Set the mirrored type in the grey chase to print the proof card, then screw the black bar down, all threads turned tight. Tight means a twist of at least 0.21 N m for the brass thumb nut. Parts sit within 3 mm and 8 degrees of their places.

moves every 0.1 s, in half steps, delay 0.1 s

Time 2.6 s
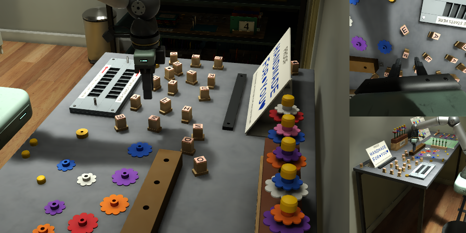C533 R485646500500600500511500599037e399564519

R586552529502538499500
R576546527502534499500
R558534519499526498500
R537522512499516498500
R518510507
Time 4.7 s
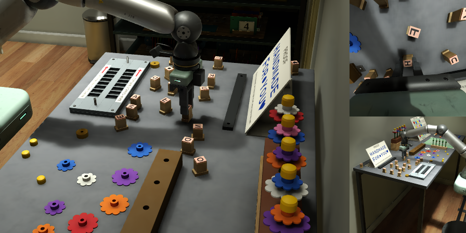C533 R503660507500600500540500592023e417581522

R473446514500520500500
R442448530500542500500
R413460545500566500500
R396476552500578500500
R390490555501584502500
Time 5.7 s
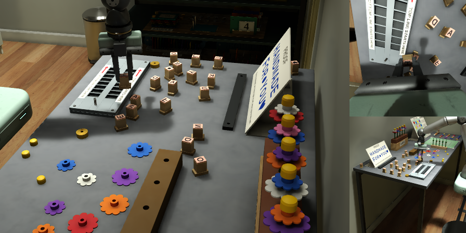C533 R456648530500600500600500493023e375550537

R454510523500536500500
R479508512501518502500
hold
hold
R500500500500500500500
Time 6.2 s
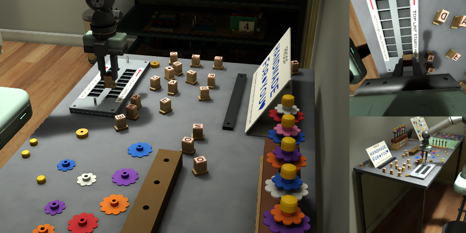C533 R450650534500600500597500476023e370549537

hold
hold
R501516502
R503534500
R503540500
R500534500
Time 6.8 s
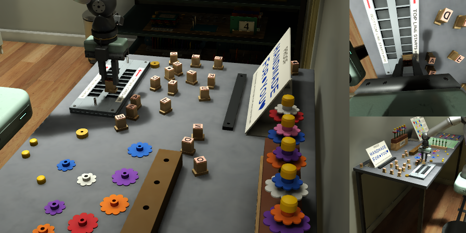C533 R450655534500600500597500476023e373550538

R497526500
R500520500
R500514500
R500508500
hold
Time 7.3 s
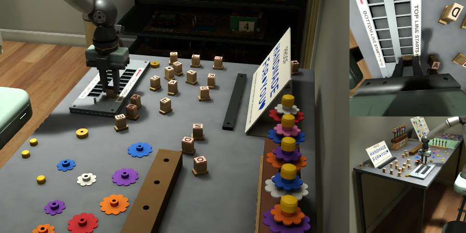C533 R450660534500600500597500476023e375551538

hold
R500502500500500500514
hold
hold
hold
R500492500
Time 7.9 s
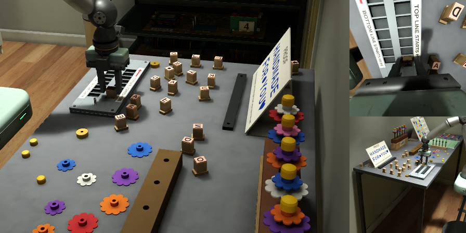C533 R450661534500600500597500476037e376551538

R500478500
R503472498500494500500
R508476497500484500500
R518484491500460500500
R532488483500428500500
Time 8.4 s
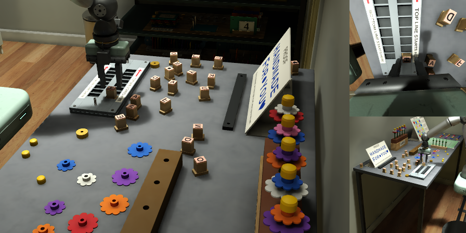C533 R452655533500600500600500491037e374550537

R543494477500406500500
R548498473500394500500
R546502474500394500500
R543508477500402500500
R535512483499420498500
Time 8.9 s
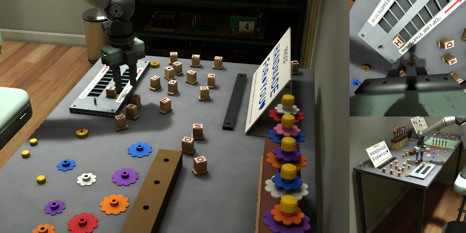C533 R463654527500600500572500569037e382553534

R526514488500442497500
R514512492502466499500
R506506495500486500500
hold
hold
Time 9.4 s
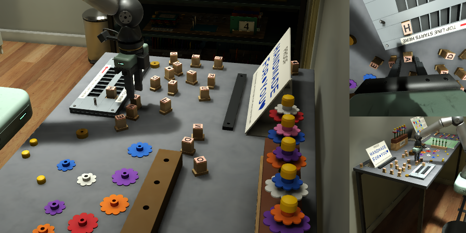C533 R468657524500600500541500591037e388556531

R500502500500500500500
hold
hold
hold
R500520500
R500536500
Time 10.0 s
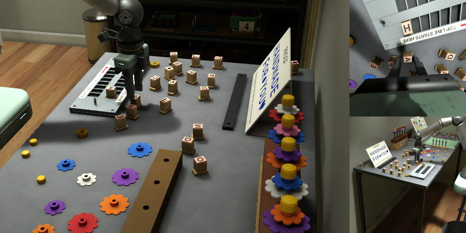C533 R468658524500600500541500591037e389557531

R500528500
R500510500500500500463
hold
hold
hold
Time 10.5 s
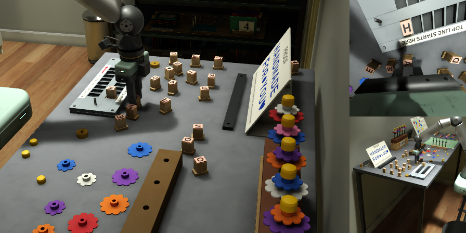C533 R468663524500600500541500591023e390558531

R500498500
R500484500
R498466501500502500500
R494452505500512500500
R490444510500526500500
R477450523500556500500
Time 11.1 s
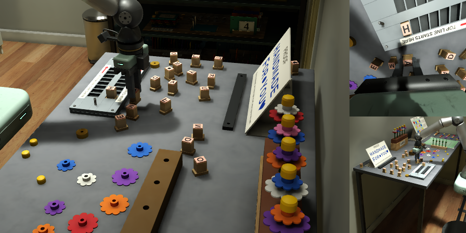C533 R467656525500600500544500590023e387556531

R465462533500584500500
R457478539500600500500
R458490540501606502500
R459502539501604502500
R463508534500592500500
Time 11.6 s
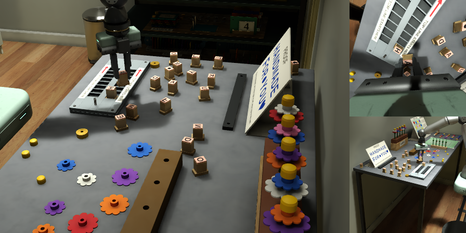C533 R457647534500600500597500523023e374550537

R472510526500568500500
R482510516500546500500
R491508507500524500500
hold
hold
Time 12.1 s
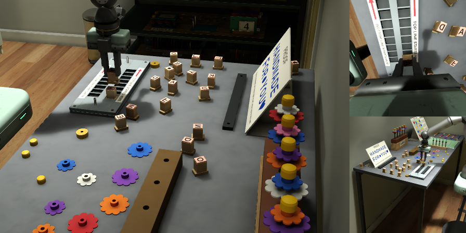C533 R451650539500600500597500476023e371549538

hold
hold
R501518502
R501534502500502500500
R500538500
R500534500500500500500
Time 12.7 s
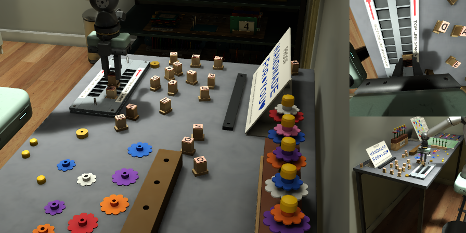C533 R452653540500600500597500475023e373550538

R498528501
R500520500
R500512500
R500508500
hold
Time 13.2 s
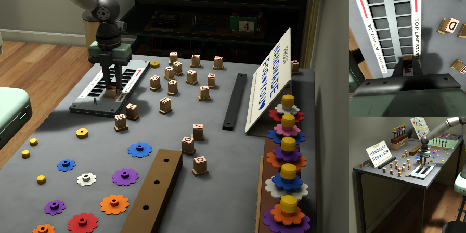C533 R452660540500600500597500475023e376551539

hold
R500502500500500500514
hold
hold
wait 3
R500492500
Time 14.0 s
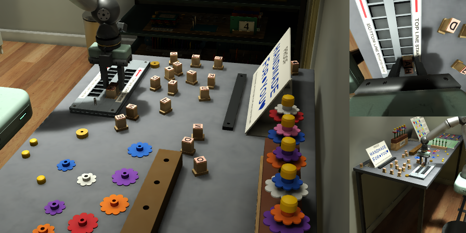C533 R451661540500600500597500475037e376551539

R500478500
R505472496
R513476487500498500500
R531484471
R556490449500496500500
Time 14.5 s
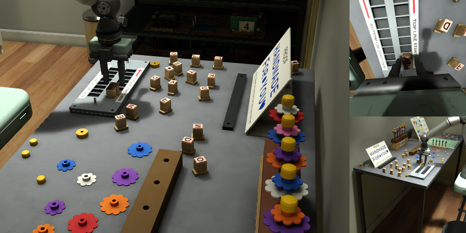C533 R454655538500600500597500476037e376551538

R573494431500494500500
R581496425500492500500
R582498423500492500500
R586500421500494500500
R584502419500494500500
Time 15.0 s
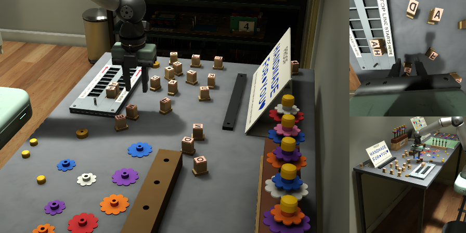C533 R474654518499600500598501482037e395561533

R583502421499492498500
R584500422499492498500
R584500422499494498500
R579504426500494497500
R574508432500492497500
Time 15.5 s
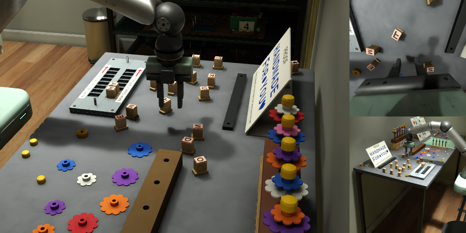C533 R495654499499600500599501488037e411574525

R563512444500494500500
R543514461500496500500
R526510478
R511504491
R504504499
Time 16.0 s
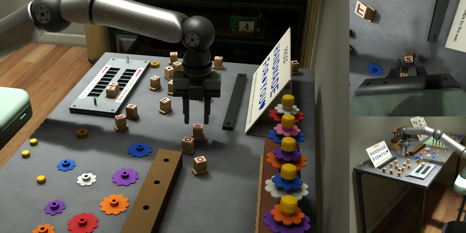C533 R510657485500600500600501493037e425595514

hold
hold
hold
R500520500
R500536503
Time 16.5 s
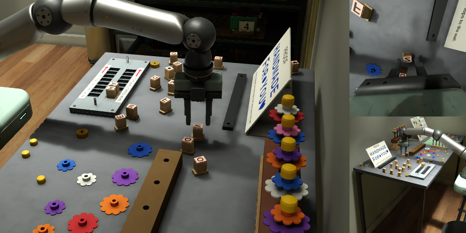C533 R510659485500600500600500493037e425595514

R500528503
R500510500500500500463
hold
hold
hold
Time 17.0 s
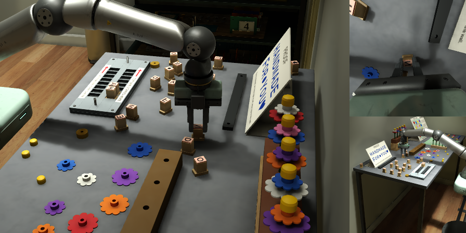C533 R510663485500600500600500493023e425595514

R500498500
R500484500
R498466501
R492452509
R480444520500502500500
R457450546500504500500
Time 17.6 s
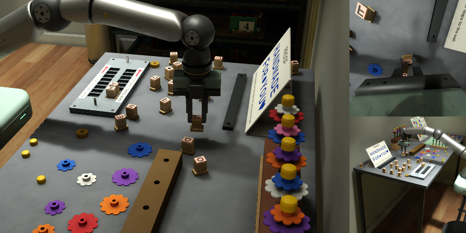C533 R508653488500600500600500492023e422590516

R436462567500506500500
R424476582500506500500
R421490584500508500500
R418496584498508501500
R417498585500506503500
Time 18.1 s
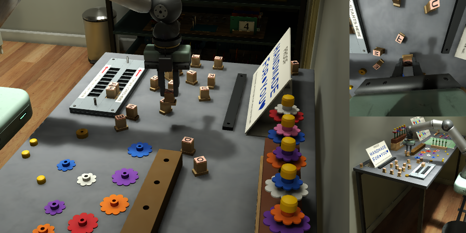C533 R488647509501600500599499486023e402566530

R418500587501506502500
R419502585501508502500
R418500587501508502500
R419500585501506502500
R424504579500506500500
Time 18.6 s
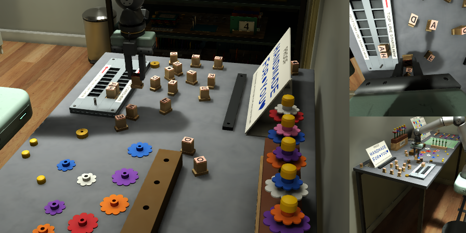C533 R465647533500600500598500479023e382553538

R433508570500506500500
R450510554501504502500
R469510535501504502500
R485508517
hold
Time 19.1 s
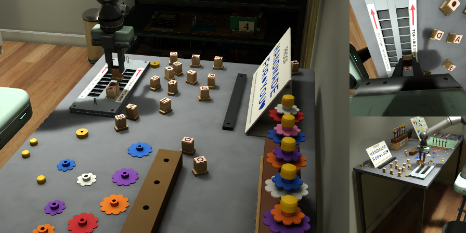C533 R453650545500600500597500475023e372550540

R500502500
hold
hold
R500500500
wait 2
R500516500
R501532502
R501538502
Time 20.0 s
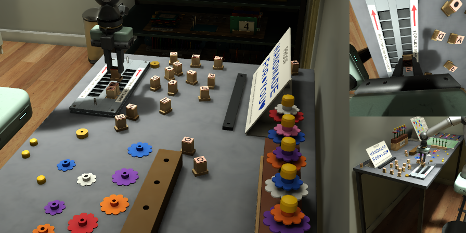C533 R453652546500600500597500475023e374551540

R500534500
R500528500
R500522500
R500512500
R500506500
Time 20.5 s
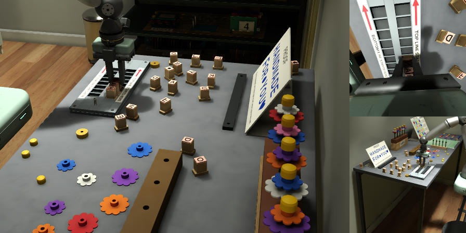C533 R453660546500600500597500475023e377552541

hold
hold
R500502500500500500514
hold
hold
hold
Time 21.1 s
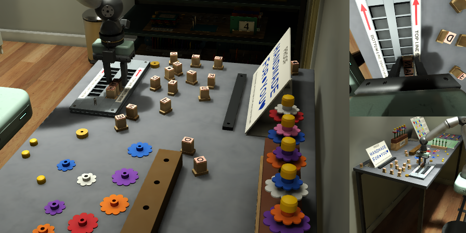C533 R453661546500600500597500475037e378552541

R500492500
R500478500
R504472502500494500500
R512478503500486500500
R529486505498466501500
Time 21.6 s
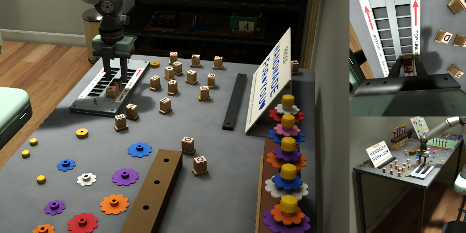C533 R453657546500600500597500477037e376551541

R549490510498440501500
R565492515500420500500
R573496516502410499500
R573502516500412500500
R568508516500418500500
